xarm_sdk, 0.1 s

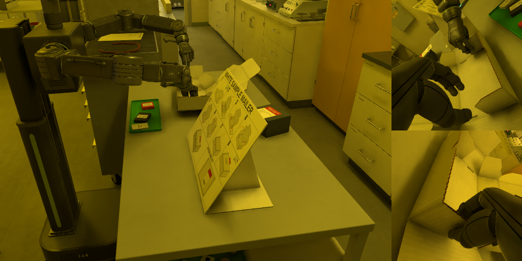R 562 -75 32, 12 -5 -99, 37 93 0, 0, tips 11 36 103, 20 43 104, 4 47 104, -8 35 47, -18 35 43. L 580 175 125, 5 -15 -99, -15 98 -16, 28, tips 12 -19 104, 20 -59 105, 6 -59 105, -8 -34 53, -18 -33 49. Base. Camera 404 -1365 621, 12 86 -49, 99 -15 -2
right.set_servo_cartesian([562.0, -75.1, 32.2, 179.9, 7.5, 158.1])
right.set_gripper_position(0)
right.move_thumb(10.5, 36.0, 103.4)
right.move_index(19.6, 43.0, 104.2)
right.move_middle(4.3, 47.5, 104.1)
right.move_ring(-8.4, 34.9, 47.3)
right.move_little(-18.2, 35.1, 43.1)
left.set_servo_cartesian([580.1, 175.1, 125.5, -170.9, 1.3, -171.0])
left.set_gripper_position(291)
left.move_thumb(12.1, -19.2, 104.5)
left.move_index(20.4, -59.3, 105.3)
left.move_middle(5.6, -59.4, 105.5)
left.move_ring(-8.5, -34.1, 53.4)
left.move_little(-18.2, -32.8, 49.0)
base.move(0.0, 0.0, 0.0)

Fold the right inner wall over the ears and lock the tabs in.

right.set_servo_cartesian([562.4, -74.7, 27.5, 180.3, 7.3, 158.1])
right.move_thumb(19.7, 73.2, 77.3)
right.move_index(14.9, 25.5, 93.6)
right.move_middle(4.2, 28.9, 93.2)
right.move_ring(-8.5, 35.0, 47.0)
right.move_little(-18.0, 35.1, 43.2)
left.set_servo_cartesian([588.1, 226.6, 133.4, -162.6, 6.4, -173.8])
left.set_gripper_position(294)
left.move_thumb(11.8, -18.8, 104.7)
left.move_index(20.4, -59.4, 105.3)
left.move_middle(5.5, -59.4, 105.5)
left.move_ring(-8.5, -34.1, 54.5)
left.move_little(-18.1, -33.0, 49.4)
base.move(0.1, 0.0, 0.0)
